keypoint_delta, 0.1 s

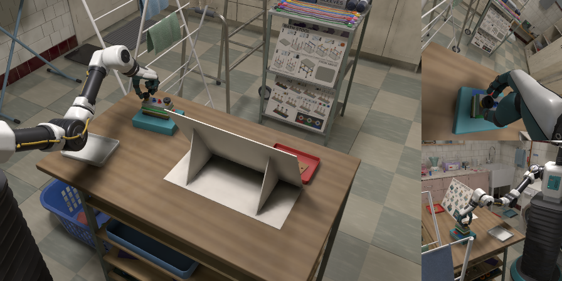R -246 860 1279, 0 100 -1, 72 1 70, 29, tips 14 25 124, 23 70 125, 5 68 125, -10 40 60, -21 40 54. Base. Camera 993, 0 65 76, 100 1 0

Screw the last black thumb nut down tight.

R500500500522500482480500517t501499500i500500500m501502500r500500502l500500502 B500500500
